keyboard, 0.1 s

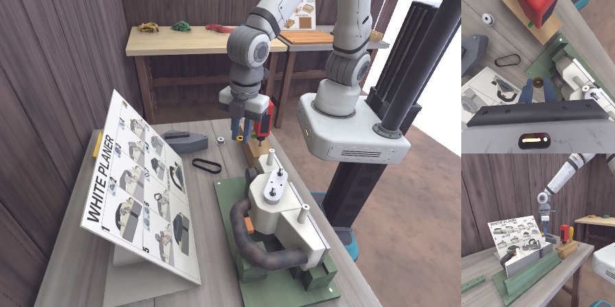R 42 373 531, 0 100 0, 88 0 -48, 20. Base. Camera 537, 3 63 78, 100 -4 0

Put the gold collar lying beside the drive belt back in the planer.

> d6 r13 s18 e5 x20
